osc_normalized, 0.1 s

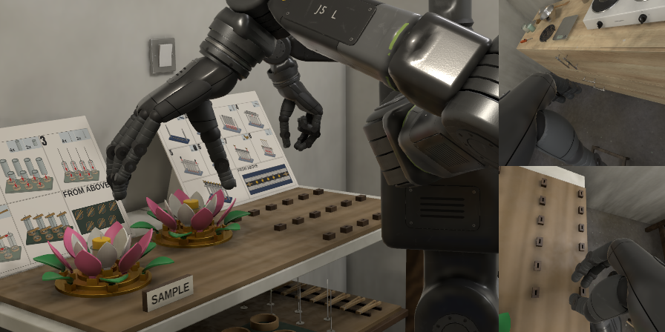R 374 -471 209, 21 12 -97, -72 -65 -23, 14, tips 15 32 124, 24 61 125, 6 62 125, -10 40 66, -21 39 60. L 242 423 317, 0 0 -100, -87 -50 0, 96, tips 15 12 123, 21 -106 124, 4 -106 125, -13 -107 122, -28 -104 102. Base. Camera -133 1226 504, 33 -92 -19, -94 -33 -3

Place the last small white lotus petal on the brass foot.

[-0.016, 0.000, 0.005, 0.000, 0.000, 0.000, 0.71, 0.000, 0.000, 0.000, 0.000, 0.000, 0.000, 0.000, 0.000, 0.000, 0.000, 0.000, 0.000, 0.000, 0.000, 0.000, 0.000, 0.000, 0.000, 0.000, 0.000, 0.000, -1.00, 0.000, 0.000, 0.000, 0.000, 0.000, 0.000, 0.000, 0.000, 0.000, 0.000, 0.000, 0.000, 0.000, 0.000, 0.000, 0.000, 0.000, 0.000]
